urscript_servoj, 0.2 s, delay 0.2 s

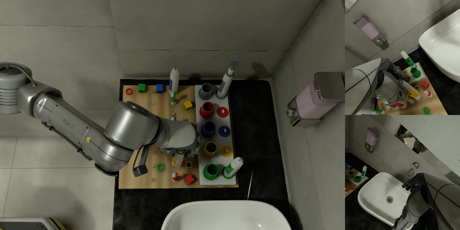R joints 92 31 -60 91 -120 95 -106, 619 61 389, 0 0 -100, 100 0 0, 104, tips 9 -10 133, 25 112 135, 7 113 135, -11 113 131. L joints 27 44 -25 105 26 -81 47, 675 362 150, 0 0 -100, -98 -19 0, 18, tips 16 -33 134, 26 -68 136, 7 -67 135, -11 -44 62. Torso joints 847. Camera 622 135 926, 4 39 -92, 100 0 5
servoj([1.6092, 0.5403, -1.0541, 1.5932, -2.0965, 1.6524, -1.8448]) # right
rq_move(0) # right
set_thumb([0.009, -0.010, 0.133]) # right
set_index([0.025, 0.112, 0.135]) # right
set_middle([0.007, 0.113, 0.135]) # right
set_ring([-0.011, 0.113, 0.131]) # right
servoj([0.4678, 0.7756, -0.4288, 1.8406, 0.4579, -1.4086, 0.8208]) # left
rq_move(210) # left
set_thumb([0.016, -0.033, 0.134]) # left
set_index([0.026, -0.068, 0.136]) # left
set_middle([0.007, -0.067, 0.135]) # left
set_ring([-0.011, -0.044, 0.062]) # left
set_torso([0.847])

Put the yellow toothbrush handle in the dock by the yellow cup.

servoj([0.6525, 0.7665, -0.4307, 1.6220, 0.5468, -1.3864, 0.7258]) # left
rq_move(246) # left
set_thumb([0.017, -0.054, 0.126]) # left
set_index([0.024, -0.057, 0.132]) # left
set_middle([0.007, -0.056, 0.131]) # left
set_ring([-0.011, -0.047, 0.060]) # left
